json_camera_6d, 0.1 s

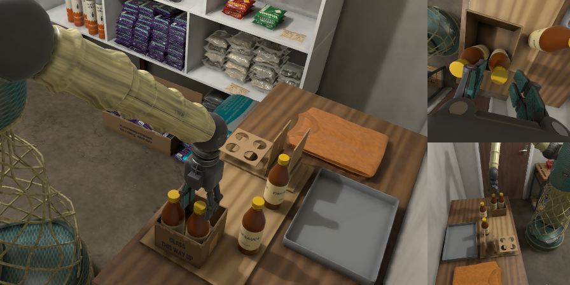R -35 154 1075, -10 77 63, 86 39 -34, 58. Camera 1051, 9 -75 -66
{"arm": {"position": [-0.035, 0.154, 1.075], "rotation": [0.504, -0.505, 0.701, 0.858, 0.387, -0.338], "gripper": 0.058}}

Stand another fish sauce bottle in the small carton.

{"arm": {"position": [-0.026, 0.141, 1.065], "rotation": [0.503, -0.504, 0.702, 0.858, 0.385, -0.339], "gripper": 0.058}}
